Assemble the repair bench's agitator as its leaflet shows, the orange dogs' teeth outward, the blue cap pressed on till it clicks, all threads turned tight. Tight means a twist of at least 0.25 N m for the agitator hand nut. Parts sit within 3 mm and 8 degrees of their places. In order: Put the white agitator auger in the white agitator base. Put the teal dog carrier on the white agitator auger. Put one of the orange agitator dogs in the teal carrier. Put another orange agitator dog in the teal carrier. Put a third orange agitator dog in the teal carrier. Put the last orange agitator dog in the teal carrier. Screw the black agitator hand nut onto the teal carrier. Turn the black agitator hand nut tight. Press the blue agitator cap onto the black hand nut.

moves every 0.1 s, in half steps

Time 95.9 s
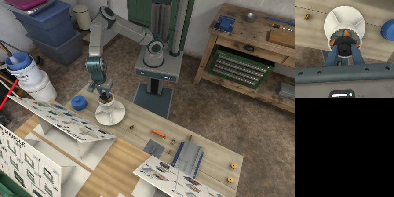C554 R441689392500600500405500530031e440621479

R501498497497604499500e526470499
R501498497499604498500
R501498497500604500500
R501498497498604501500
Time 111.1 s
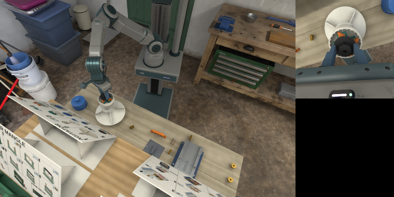C554 R440689392500600500421500561041e444617479

R500500500501396502500
R502500499500396500500e470536503
R500500500500396500500
R498502501500396500500
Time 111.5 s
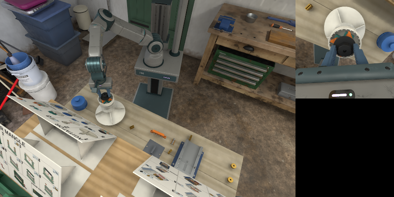C554 R440689392500600500401500486041e438624480

R501500502500396500500
R500500500500398500500e477538498
R500500500500398500500
R500502500500396500500
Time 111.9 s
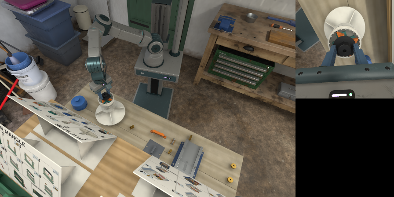C554 R441689392500600500439500421041e433632480

R500500500501402502500
R500500500501440502500
R500502500500480500500
hold
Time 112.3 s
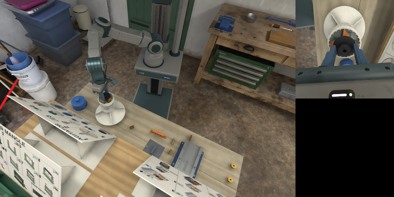C554 R441689392500600500472500404041e431636479

hold
R502500499500500500460
hold
R500500500
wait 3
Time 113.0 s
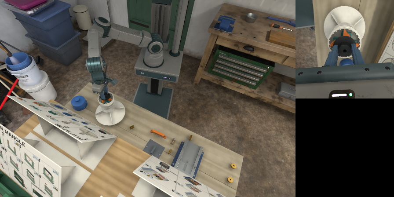C554 R441689392500600500472500404031e431636479

R500500500500544500500e504494498
R500500500500588500500
R500500500500602500500
R500500500500604500500
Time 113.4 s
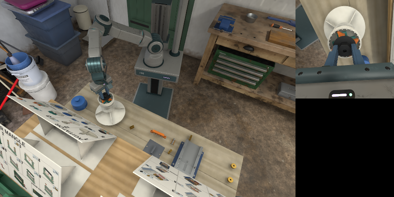C554 R441689392500600500428500430031e433631480

R500500500499604498500
R500500500499604498500e518472500
R499500498500604500500
R499498498500604500500
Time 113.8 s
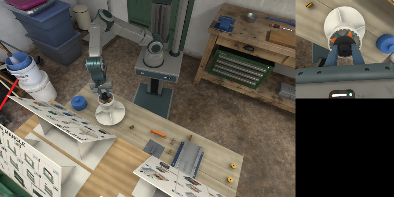C554 R441689392500600500400500502031e438624480

R501498497500604500500
R501498497499604498500
R501498497499604498500e524472495
R501498497500602500500
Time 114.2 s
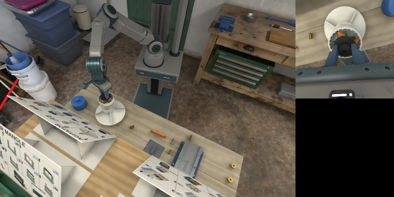C554 R441690392500600500431500572031e444617479

R501498497499602498500
R501498497499604498500
R501498497500604500500
R501498497500604500500e530476492
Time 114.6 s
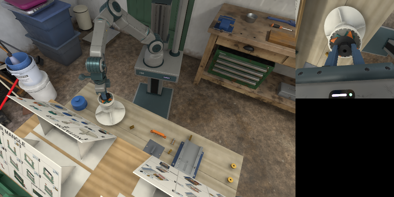C554 R440690392500600500501500600031e451610477

R501498497498604501500
R501498497498604501500
R501498497497604499500
R501498497497596499500
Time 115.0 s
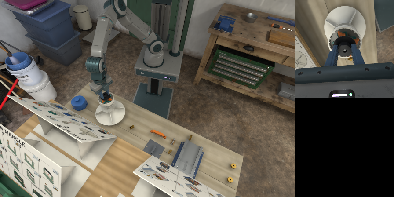C554 R440690392500600500572500569031e458605475

R501498497500560500500
hold
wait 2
R500500500500500500500
hold
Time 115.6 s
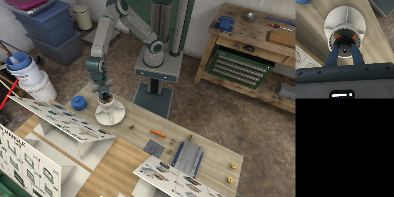C554 R440690392500600500588500547031e461604473

hold
hold
R500500500500498500510
hold
R500500500500500500500
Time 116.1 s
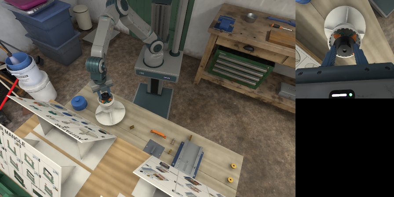C554 R440690392500600500588500548041e461604473

hold
R500500500500484500500
R500498500498442501500
R499498498500410500500
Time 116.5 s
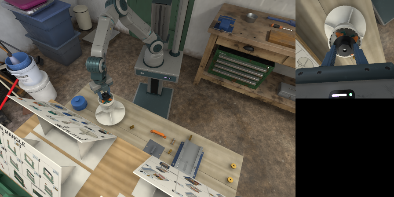C554 R441689392500600500571500571041e459605474

R500498500500398500500
R500500500500396500500e464524513
R500500500500396500500
R500502500500396500500
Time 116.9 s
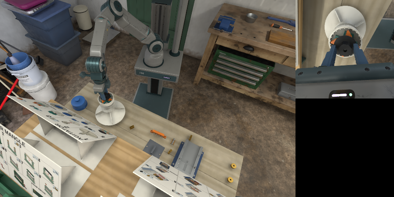C554 R440689392500600500500500600041e452609477

R500502500501396502500
R500500500500396500500
R500500500500398500500e465534510
R500500500500398500500
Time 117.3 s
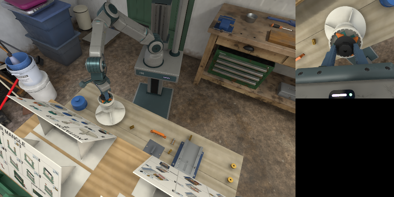C554 R441689392500600500430500571041e445616478

R500500500500396500500
R500500500500396500500
R498500501500396500500
R500500500500396500500e470538503
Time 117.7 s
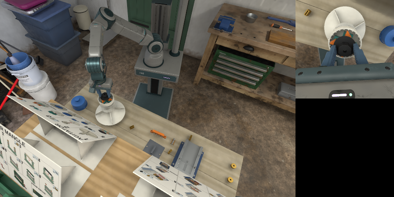C554 R441689392500600500400500500041e439622479

R500500500500398500500
R500502500500398500500
R501500502500396500500
R501500502500396500500
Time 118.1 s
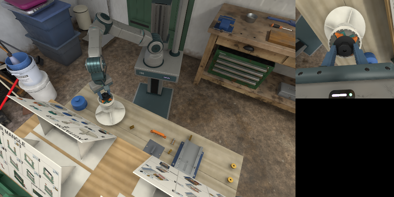C554 R441689392500600500429500429041e434630480

R500500500500396500500e480536496
R500502500501412502500
R500502500500452500500
hold
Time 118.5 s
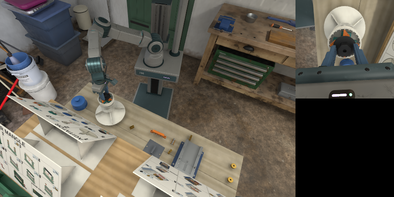C554 R441689392500600500473500404041e431636479

R500500500500500500500
R500502500500502500460
R500500500
R500500500500500500500
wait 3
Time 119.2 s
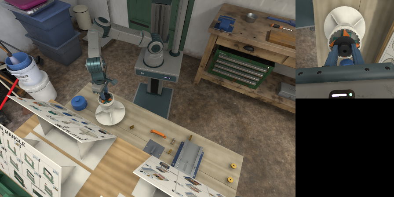C554 R441690392500600500472500404031e431636479

R500500500500542500500
R500500500500586500500
R500500500500600500500e516472501
R500500500500600500500
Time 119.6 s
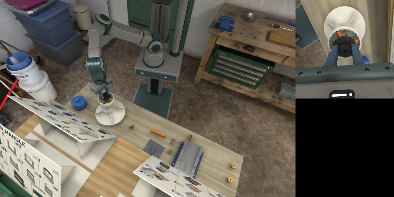C554 R441690392500600500429500429031e434631480

R500500500500602500500
R500500500500602500500
R500500500500600500500e520470499
R500500500500600500500
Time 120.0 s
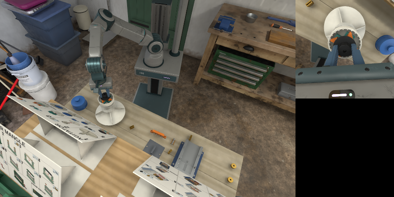C554 R441690392500600500400500498031e438624480

R500498500499602498500
R502498499499602498500
R502498499500602500500
R502498499500600500500e526474494
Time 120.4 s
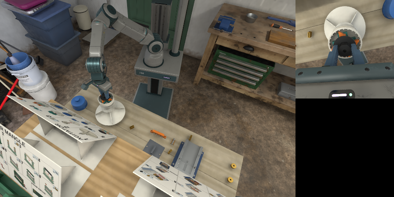C554 R440690392500600500427500568031e445616479

R501498497499600498500
R501498497499602498500
R501498497500602500500
R501498497498594501500
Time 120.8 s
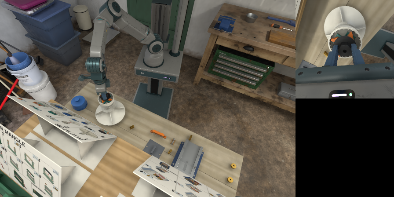C554 R440690392500600500495500600031e451611477

R501498497498558501500
hold
hold
hold
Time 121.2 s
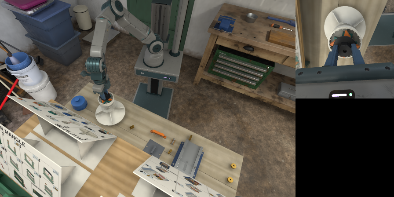C554 R440690392500600500521500598031e454609476

R501498497500500500510
hold
hold
hold
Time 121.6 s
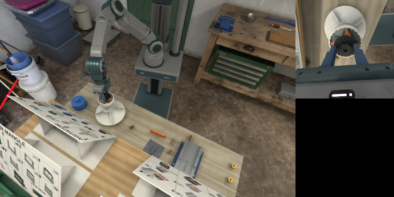C554 R441690392500600500521500598041e454609476

R498500501498476501500
R500500500500434500500e474520510
R501500502500406500500
R498502501500396500500
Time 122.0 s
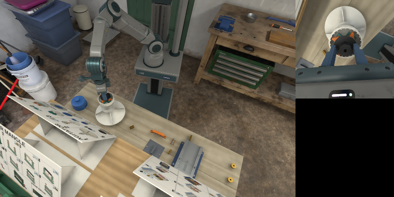C554 R441689392500600500470500595041e449612478

R500500500500396500500
R500500500500396500500
R498500501500396500500e468534507
R501500502500398500500
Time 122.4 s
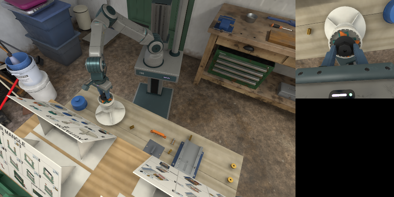C554 R441689392501600500411501545041e443618479

R500502500500420500500
R500502500500462500500
hold
R500500500500500500500
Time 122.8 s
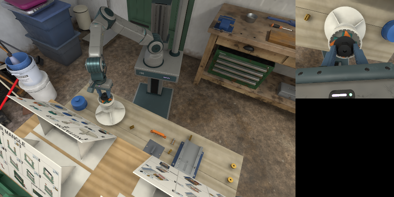C554 R441690392501600500402501520041e440622479

R500500500500500500460
hold
hold
hold
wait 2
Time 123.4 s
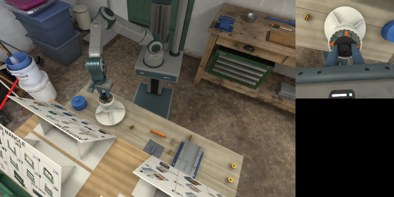C554 R441690392501600500402501520031e440622479

R500500500500520500500
R500500500500540500500e506492499
R500500500500552500500
R500500500500558500500
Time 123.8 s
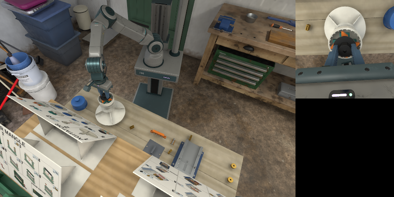C554 R440690392500600500413500549031e441620479

R502500499500560500500
R502500499500560500500
R502500499500562500500
R502500499500558500500
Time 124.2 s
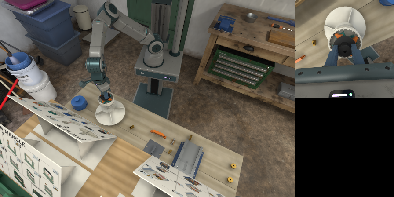C554 R440690392500600500443500582031e446615479

R502498499500536500500
hold
hold
R502498499500518500500
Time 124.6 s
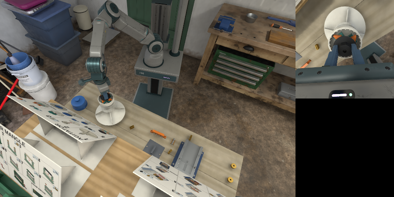C554 R440690392500600500453500588031e447614478

R502498499499530498500e504496498
R501498497499522498500
hold
hold
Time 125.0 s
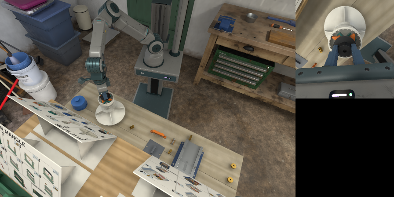C554 R440690392500600500465500594031e448613478

R501500497498516501500
R501500497498528501500
R502500499500522500500
hold
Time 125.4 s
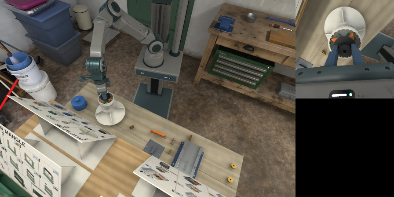C554 R440690392500600500478500597031e449612478

hold
R500500500500500500500
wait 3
R500500500500500500516
hold
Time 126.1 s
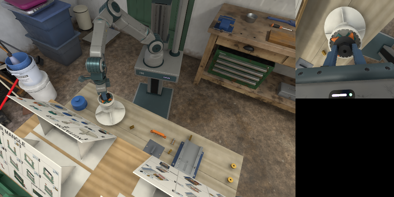C554 R440690392500600500478500598047e449612478

R500498500
R493482503499500503500
R483464506496498506510
R454472515494494514500
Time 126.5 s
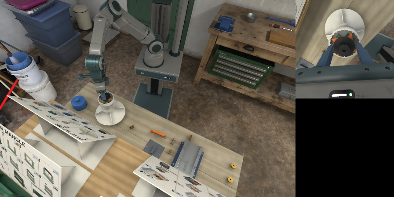C554 R439686393497600499477501597056e451610479

R423496524492488524500
R406516530490484529500
R407522532488484530500
R407524532486484531500e495494545
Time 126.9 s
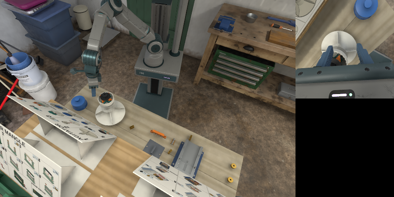C554 R420688399479597490467502594056e451607487

R406524530486484531500e494498543
R409530528487484533500e497500535
R411534527487486533500e498500528
R416542525485484534500e496500520
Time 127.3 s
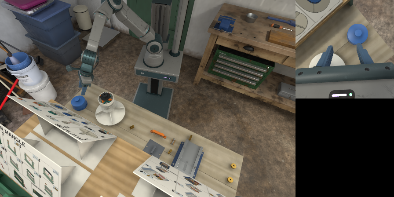C554 R400694405458588477455502589056e450607495

R423552524483484535500e493504512
R440556518483484530500e485514505
R457556512485486525500e469528510
R472548507489490519500
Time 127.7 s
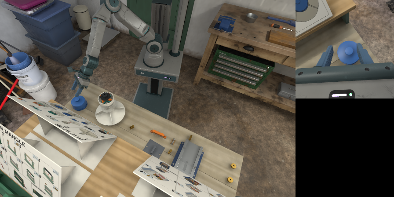C554 R387706409444574462445501583056e446611497

R484536503493494512500
R494520501495496507500
hold
hold
